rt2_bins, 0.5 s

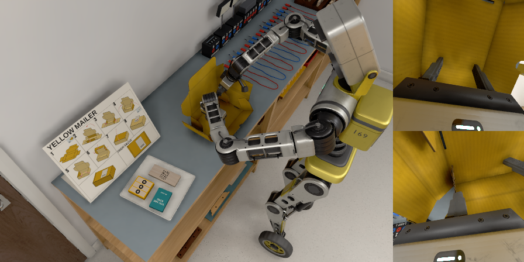R 536 -45 79, 36 -1 -93, 5 100 1, 0. L 487 94 18, -3 -29 -96, -100 8 0, 70. Base. Camera 70 925 1184, 32 -50 -80, -85 -53 0

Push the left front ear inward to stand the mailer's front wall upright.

0 125 128 127 128 128 128 255 110 146 205 142 128 133 144 128 128 128
